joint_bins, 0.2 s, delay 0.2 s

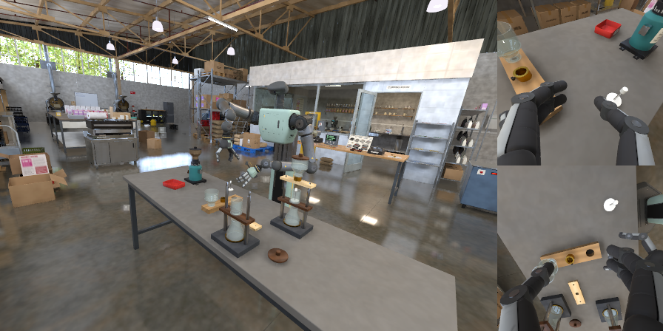R joints 108 17 -114 91 -72 15 -4, 563 -84 292, 3 -1 -100, -97 23 -3, 82, tips 0 -50 145, 23 48 147, 0 49 147, -23 101 131. L joints -8 20 -34 117 -16 -42 107, 452 -33 132, 58 -57 -58, -70 -72 1, 42, tips 0 31 145, 23 -29 147, 0 -29 146, -23 -103 129. Torso joints 826. Base. Camera 1544 980 640, -74 -63 -25, -66 75 7

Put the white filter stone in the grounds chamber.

128 128 128 128 128 128 128 167 128 128 128 128 128 128 128 128 128 128 128 128 133 121 119 116 121 135 121 86 128 128 128 128 128 128 128 128 128 128 128 128 128 128 128 128
